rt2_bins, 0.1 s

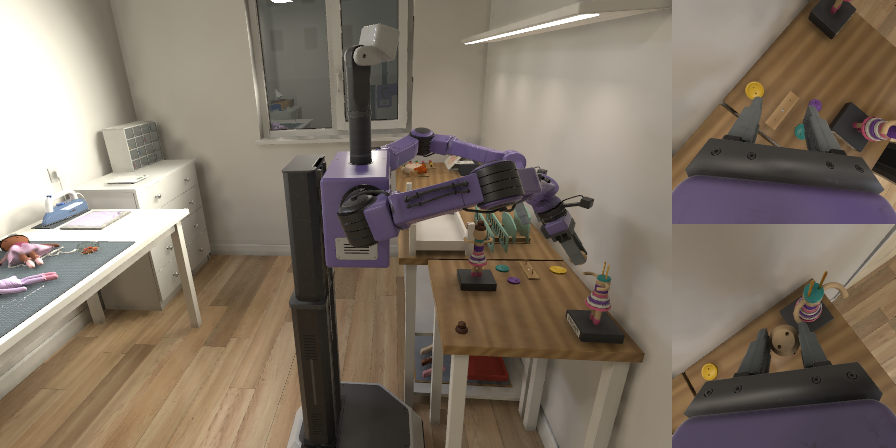R 637 -47 967, 51 -25 -82, -44 -90 0, 40. L 605 231 965, 28 -50 -82, -87 -49 0, 59. Base. Camera 134 -1096 1482, -14 92 -37, 99 13 -5

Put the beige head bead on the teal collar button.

0 130 123 134 128 128 114 253 128 128 128 128 128 128 96 128 128 128
